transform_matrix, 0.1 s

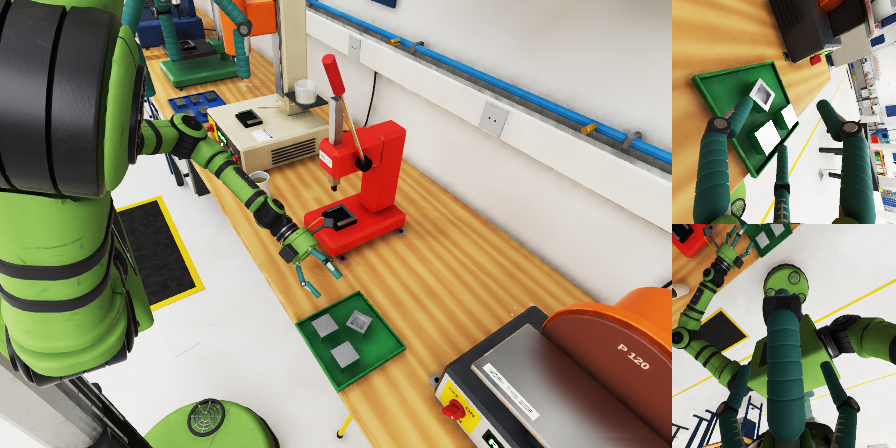R 266 -106 679, 0 0 -100, 0 -100 0, 102. L 491 -60 126, 27 -86 -43, 6 -43 90, 78. Camera 174 -534 841, 41 61 -68, 84 -54 3
right matrix: 1.000 0.000 0.000 0.266 0.000 -1.000 0.001 -0.106 0.000 -0.001 -1.000 0.679; gripper: 0.102
left matrix: 0.961 0.064 0.268 0.491 0.269 -0.429 -0.862 -0.060 0.060 0.901 -0.430 0.126; gripper: 0.078

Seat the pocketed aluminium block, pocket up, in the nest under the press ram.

left matrix: 0.896 0.245 0.370 0.492 0.440 -0.374 -0.816 -0.067 -0.061 0.894 -0.443 0.104
